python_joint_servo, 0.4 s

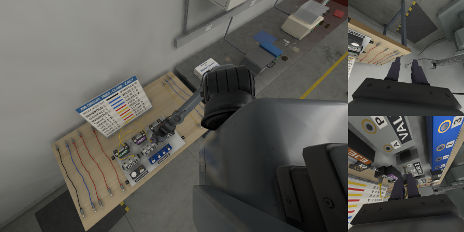R joints -21 47 -36 105 0 -24 33, 321 -230 92, 56 29 -78, -45 89 1, 13. L joints -48 27 -8 130 10 -38 6, 301 277 216, 68 -1 -73, 18 97 16, 31. Torso joints 736. Base. Head -87 67. Camera 163 -58 965, 2 -39 -92, -100 -5 0
right.servo_j([-0.365, 0.818, -0.633, 1.833, 0.002, -0.413, 0.580])
right.gripper.move(0.013)
left.servo_j([-0.844, 0.473, -0.136, 2.269, 0.177, -0.661, 0.113])
left.gripper.move(0.031)
torso.move(0.736)
base.move(0.000, 0.000, 0.000)
head.move(-1.519, 1.173)

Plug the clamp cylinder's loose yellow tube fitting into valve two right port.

right.servo_j([-0.357, 0.795, -0.643, 1.791, 0.017, -0.384, 0.559])
right.gripper.move(0.000)
left.servo_j([-0.845, 0.474, -0.135, 2.269, 0.176, -0.661, 0.115])
